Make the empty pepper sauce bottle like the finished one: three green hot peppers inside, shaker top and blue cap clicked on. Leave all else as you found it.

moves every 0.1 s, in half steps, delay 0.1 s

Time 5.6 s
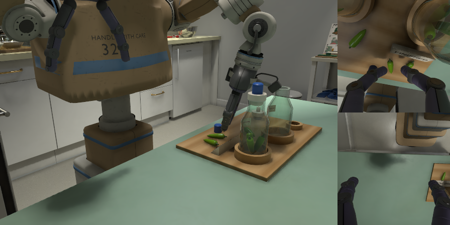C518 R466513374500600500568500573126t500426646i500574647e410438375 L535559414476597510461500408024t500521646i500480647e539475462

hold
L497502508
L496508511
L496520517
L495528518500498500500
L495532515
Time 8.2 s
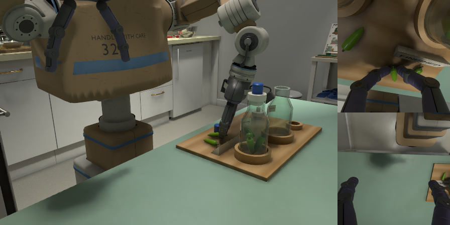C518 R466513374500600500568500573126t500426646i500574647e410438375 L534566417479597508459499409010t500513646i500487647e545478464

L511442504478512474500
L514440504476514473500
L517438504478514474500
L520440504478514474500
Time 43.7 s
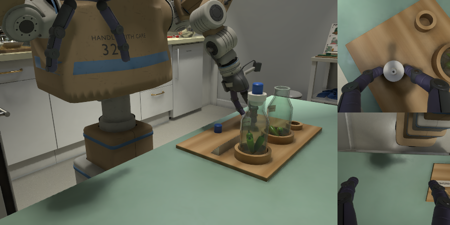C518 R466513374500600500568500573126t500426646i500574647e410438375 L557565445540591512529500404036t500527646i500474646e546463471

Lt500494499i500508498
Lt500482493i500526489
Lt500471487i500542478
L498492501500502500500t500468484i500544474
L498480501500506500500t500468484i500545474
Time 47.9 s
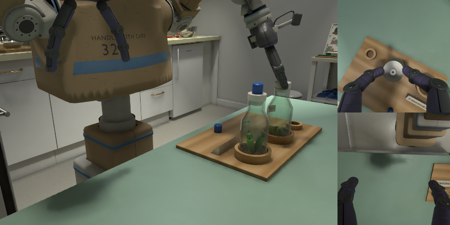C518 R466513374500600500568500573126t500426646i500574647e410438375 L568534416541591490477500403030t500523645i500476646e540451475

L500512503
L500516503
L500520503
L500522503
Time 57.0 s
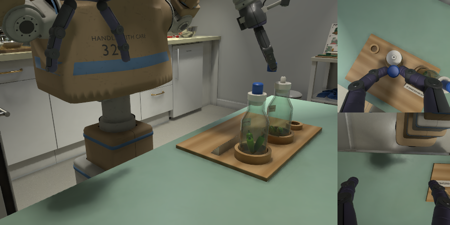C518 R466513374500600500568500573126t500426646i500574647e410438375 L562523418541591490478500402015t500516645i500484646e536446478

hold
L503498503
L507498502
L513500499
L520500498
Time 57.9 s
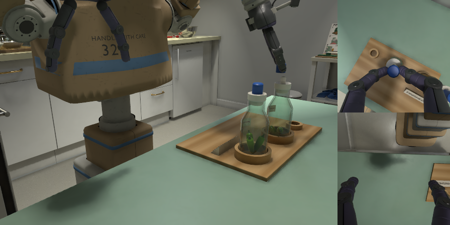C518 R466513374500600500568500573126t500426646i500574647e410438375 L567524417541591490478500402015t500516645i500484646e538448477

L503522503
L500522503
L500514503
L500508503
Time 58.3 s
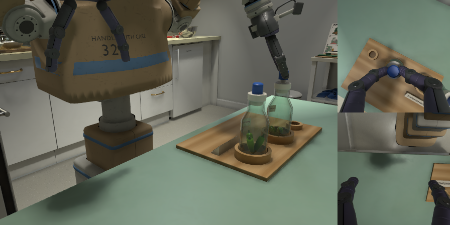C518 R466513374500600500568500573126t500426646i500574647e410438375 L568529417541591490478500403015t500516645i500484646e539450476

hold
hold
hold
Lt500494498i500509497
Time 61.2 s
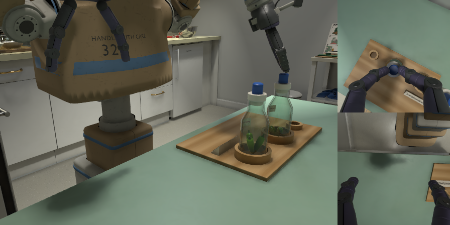C518 R466513374500600500568500573126t500426646i500574647e410438375 L568524417541591490478500403014t500516645i500485646e538448477

Li500504500
Lt500496500i500504500
Li500504500
Lt500496500i500504500
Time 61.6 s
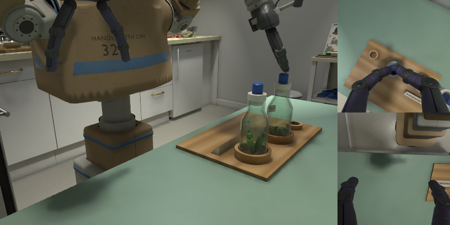C518 R466513374500600500568500573126t500426646i500574647e410438375 L568524417541591490478500403005t500511645i500489646e538448477

Lt500496500i500504500
Li500504500
L500500503t500500501i500501500
L501504504t500493496i500512494
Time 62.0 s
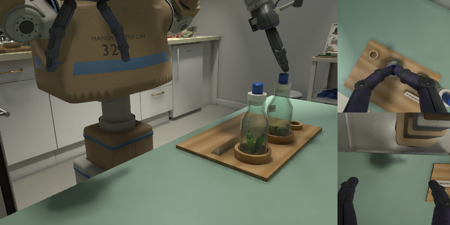C518 R466513374500600500568500573126t500426646i500574647e410438375 L568524417541591490478500403000t500507646i500493647e538448477

L501508504t500481490i500527484
L500508503t500472482i500539471
L498508504t500477487i500533478
L498512504t500472481i500540468
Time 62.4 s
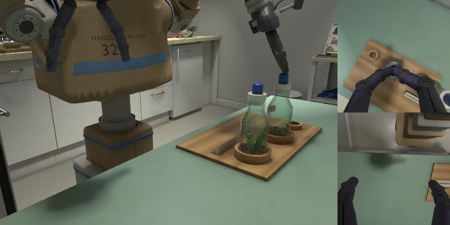C518 R466513374500600500568500573126t500426646i500574647e410438375 L568525417541590490478499402000t500505644i500495645e539448477

L498516504
L500520503
L501522504i500540469
L501526504t500473482
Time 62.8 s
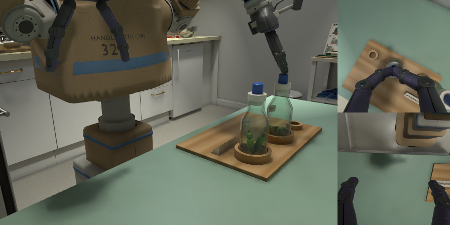C518 R466513374500600500568500573126t500426646i500574647e411438375 L568526417542590490478499402000t500504644i500495645e539449477

L498530504
L500498503501500502500
hold
hold
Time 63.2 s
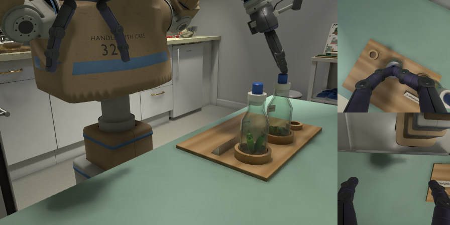C518 R466513374500600500568500573126t500426646i500574647e411438375 L568525417542590490478499402000t500504644i500495645e539449477

hold
hold
hold
L498494504501502502500
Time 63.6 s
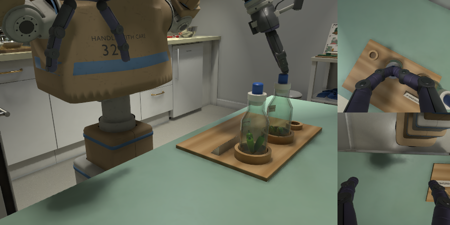C518 R466513374500600500568500573126t500426646i500574647e410438375 L569526417542590490478499402000t500504644i500495645e539449477

L498490504
hold
hold
hold
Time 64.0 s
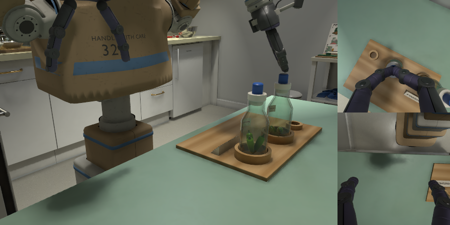C518 R466513374500600500568500573126t500426646i500574647e410438375 L568525417541591490477500403000t500504644i500495645e538448477

Lt500474482i500540469
Lt500484489i500528480
Lt500504499i500503496
Lt500520502i500482501
Lt500520502i500478502
hold
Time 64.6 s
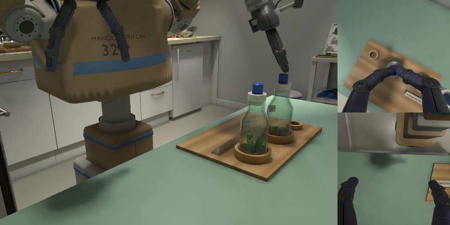C518 R466513374500600500568500573126t500426646i500574647e410438375 L568525417541591490477500403010t500516645i500489645e538448477

Li500490501
hold
Lt500499500i500500501
L498502504t500499500
L498508504i500501500
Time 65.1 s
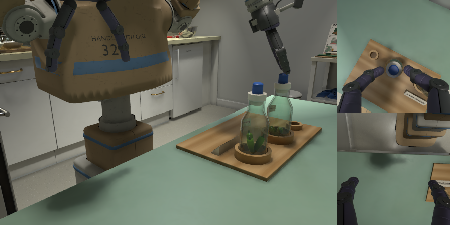C518 R466513374500600500568500573126t500426646i500574647e410438375 L568525417541591490477500403035t500526646i500474647e538448477

L500518503
L500522503
L501518504
L498510504
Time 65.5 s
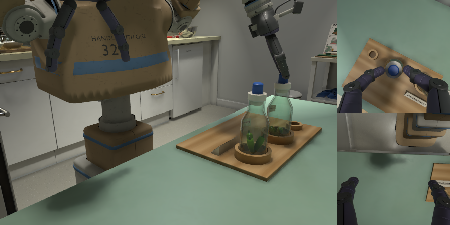C518 R466513374500600500568500573126t500426646i500574647e410438375 L568528417541591490477500403033t500526646i500475647e539450476

hold
L500498503
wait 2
Lt500495500i500505500
hold
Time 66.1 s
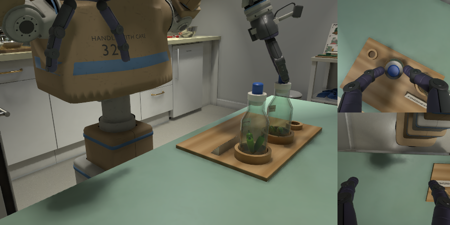C518 R466513374500600500568500573126t500426646i500574647e410438375 L568530417541591490477500403033t500525646i500475647e540450476

Lt500495500i500505500
Lt500495500i500505500
Lt500495500i500505500
Lt500495500i500505500
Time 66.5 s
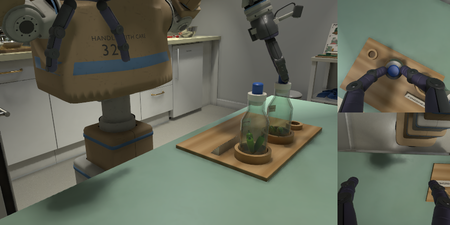C518 R466513374500600500568500573126t500426646i500574647e410438375 L568530417541591490477500403022t500519646i500481647e540450476

Lt500499500i500502500
Lt500496498i500508497
Lt500492496i500514494
Lt500489495i500516493
hold
L498494504i500516494
L498492504
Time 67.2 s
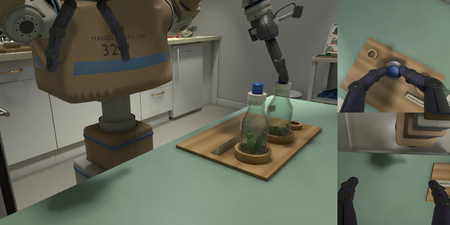C518 R466513374500600500568500573126t500426646i500574647e410438375 L568530417541591490477500403016t500516645i500484646e540450476

L500492503
L500492503
hold
hold
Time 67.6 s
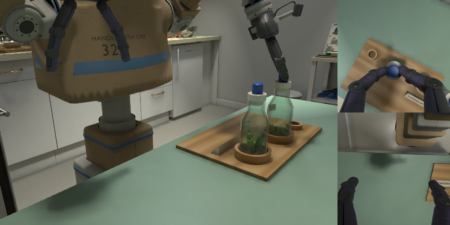C518 R466513374500600500568500573126t500426646i500574647e410438375 L568529417541591490477500403016t500517645i500484646e540450476

hold
L500500503
L500502503
L498504504
L500502506
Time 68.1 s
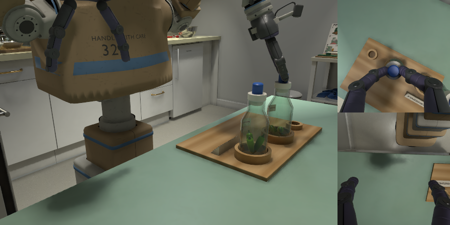C518 R466513374500600500568500573126t500426646i500574647e410438375 L568529417541591490477500403016t500517645i500484646e540450476

hold
L500498503
hold
hold
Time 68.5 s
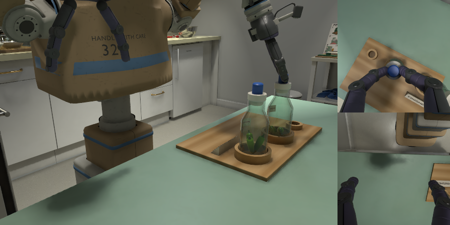C518 R466513374500600500568500573126t500426646i500574647e410438375 L568530417541591490477500403016t500516645i500484646e540450476

Lt500492498i500512496
Lt500497499i500504499
Lt500501500i500499500
Lt500503500i500497500
Lt500505500i500495500
Lt500514500i500486500
Lt500511500i500488500
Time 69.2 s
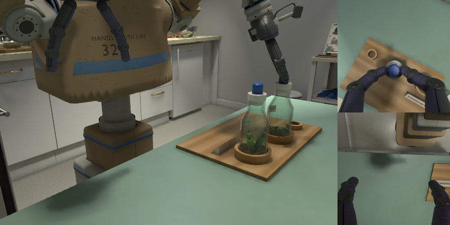C518 R466513374500600500568500573126t500426646i500574647e410438375 L568530417541591490477500403025t500521646i500480646e540451476

Li500492500
hold
hold
L498496504
L498484504
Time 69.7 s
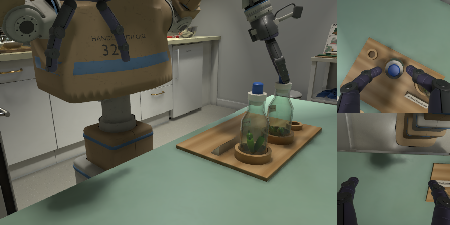C518 R466513374500600500568500573126t500426646i500574647e410438375 L568530417541591490477500403044t500531646i500470647e540451476

L500468506
L498446515
L494432532
L487440562
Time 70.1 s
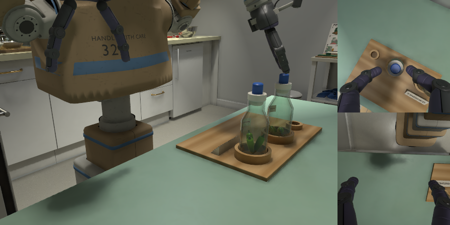C518 R466513374500600500568500573126t500426646i500574647e410438375 L568522418541591490477499403044t500531646i500470647e539448478

L483462587e511448573
L480482602e517454583
L479492606e521466582
L477496605
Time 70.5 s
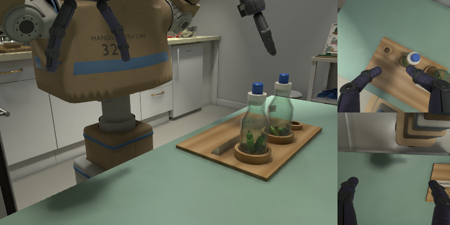C518 R466513374500600500568500573126t500426646i500574647e410438375 L564515435541590489477499403044t500531646i500470647e541437493

L479496595
L486496568
L491498545
L494500524
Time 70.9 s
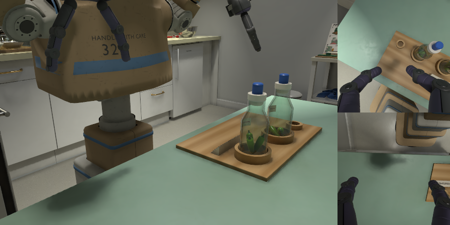C518 R466513374500600500568500573126t500426646i500574647e410438375 L561515452541590489477499403044t500531646i500470647e545433508

hold
hold
hold
hold
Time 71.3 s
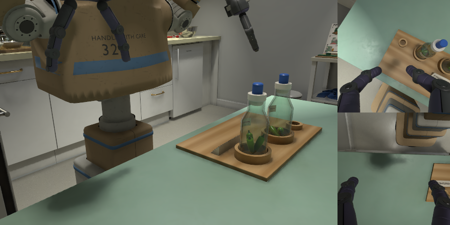C518 R466513374500600500568500573126t500426646i500574647e410438375 L561515454541591490477499403044t500531646i500470647e546433510

hold
hold
hold
hold
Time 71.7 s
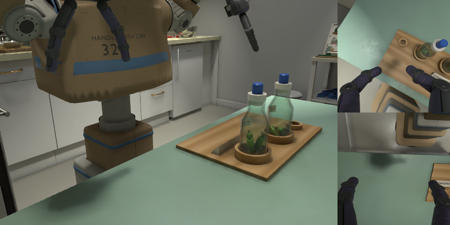C518 R466513374500600500568500573126t500426646i500574647e410438375 L561515454541591490477500403044t500531646i500470647e546433510

hold
hold
hold
hold
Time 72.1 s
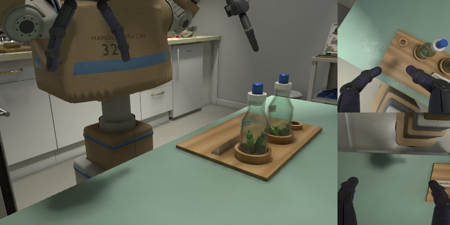C518 R466513374500600500568500573126t500426646i500574647e410438375 L561515454541591490477500403044t500531646i500470647e546433510

done
